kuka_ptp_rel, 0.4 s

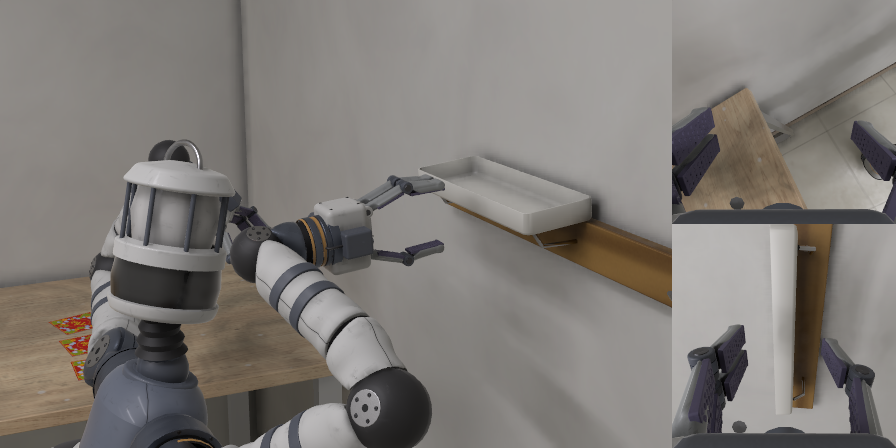R joints 148 42 122 127 -126 -104 159, 368 -157 1329, 100 0 9, 9 1 -100, 73. L joints 157 80 109 115 -70 -112 11, 300 349 1142, 62 -11 -78, -45 -86 -23, 120. Torso joints 403. Camera -219 -1277 1667, 37 89 -27, 92 -38 -1

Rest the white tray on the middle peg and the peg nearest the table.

R: PTP_REL {A1 1.20, A2 -0.37, A3 1.68, A4 1.75, A5 2.47, A6 -2.82, A7 1.33}
L: PTP_REL {A1 -0.18, A2 0.11, A3 -0.13, A4 0.11, A5 -0.06, A6 0.16, A7 -0.06}
